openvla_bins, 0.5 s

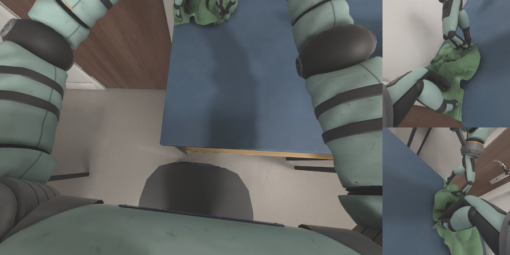R 107 -377 424, 4 26 96, -96 -26 11, 0, tips 12 37 104, 18 42 105, 4 36 103. L -24 -384 431, 3 27 96, -54 82 -21, 30, tips 13 -18 104, 18 -60 105, 3 -61 105. Base. Head 6 54. Camera 1148, -4 -26 -97

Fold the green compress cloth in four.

128 128 128 128 128 128 0 128 128 128 128 128 128 128 128 128 128 129 130 128 127 128 76 128 125 128 129 131 128 129 131 128 128 128 128 128 128
